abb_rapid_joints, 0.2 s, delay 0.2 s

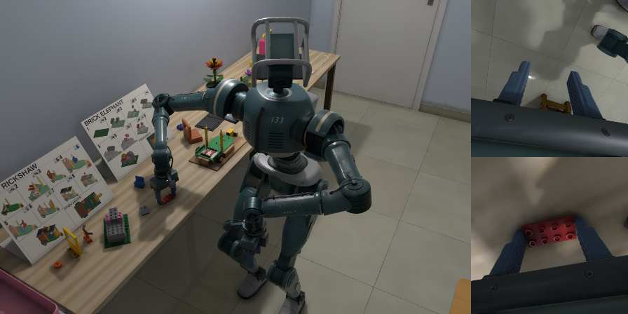R joints 40 72 -64 118 -114 78 142, 348 -324 12, 1 0 -100, 99 -11 1, 63. L joints 93 46 -104 104 89 -79 -16, 448 204 105, -1 2 -100, -96 -27 0, 50. Torso joints 377. Base. Camera 1216 755 1194, -63 -51 -59, -62 78 -2
T_ROB_R: MoveAbsJ [40.2,72.0,-64.0,118.5,-113.6,77.7,141.9], vmax, fine, tool0;
T_ROB_R: g_MoveTo 63.0;
T_ROB_L: MoveAbsJ [92.8,46.0,-104.4,104.4,88.8,-78.7,-16.3], vmax, fine, tool0;
T_ROB_L: g_MoveTo 49.7;
Set_torso [377.3];
Set_base [0.0,0.0,0.0];

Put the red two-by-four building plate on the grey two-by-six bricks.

T_ROB_R: MoveAbsJ [45.5,74.1,-60.4,121.9,-107.1,84.2,142.6], vmax, fine, tool0;
T_ROB_R: g_MoveTo 53.3;
T_ROB_L: MoveAbsJ [92.7,46.0,-104.5,104.3,88.7,-78.6,-16.3], vmax, fine, tool0;
Set_torso [378.2];
Set_base [-0.1,0.0,0.0];
